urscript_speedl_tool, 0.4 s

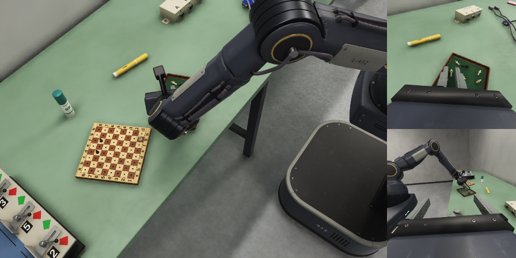R 283 540 883, -54 7 -84, -84 2 55, 110. L -107 716 570, -11 58 81, 99 0 13, 16. Camera 755, -4 85 53, 100 5 0

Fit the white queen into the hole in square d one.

speedl(in_tool([0.000, 0.000, 0.000, 0.00, 0.00, 0.00]), a=5) # right
rq_move(0) # right
speedl(in_tool([-0.017, 0.003, 0.015, 0.02, 0.00, -0.01]), a=5) # left
rq_move(230) # left
